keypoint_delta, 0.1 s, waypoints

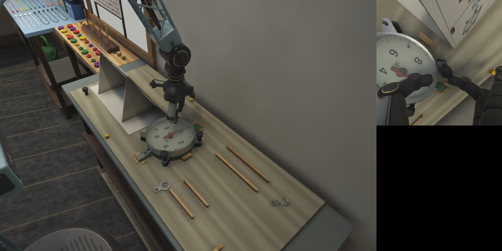R -34 648 744, 1 100 4, 29 -4 96, 32, tips 0 -26 158, 30 125 157, 0 29 161, -30 125 157. Camera 722, 1 69 72, 100 -1 0

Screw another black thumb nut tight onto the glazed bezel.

R512500526503499511497499491t500500500i500499500m500490496r500501500
